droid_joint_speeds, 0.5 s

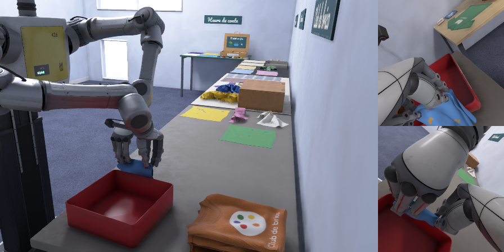R joints 61 53 -67 95 106 -55 -48, 636 -158 144, 0 2 -100, -1 100 2, 0, tips 17 39 135, 25 55 136, 5 53 136, -11 51 132. L joints 102 17 -127 91 27 6 74, 545 -168 143, 0 -1 -100, -1 100 -1, 0, tips 16 -38 135, 26 -53 135, 6 -54 136, -11 -51 132. Torso joints 781. Base. Camera 1042 -971 586, -30 90 -33, 95 32 3

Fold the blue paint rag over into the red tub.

[-0.10, 0.02, 0.03, -0.09, 0.03, -0.01, -0.17, 1.00, 0.000, 0.000, 0.000, 0.000, 0.000, 0.000, 0.000, 0.000, 0.000, 0.000, 0.000, 0.000, -0.08, -0.16, -0.01, -0.18, 0.04, 0.01, 0.00, 1.00, 0.000, 0.000, 0.000, 0.000, 0.000, 0.000, 0.000, 0.000, 0.000, 0.000, 0.000, 0.000, 0.000, 0.000, 0.000, 0.000]
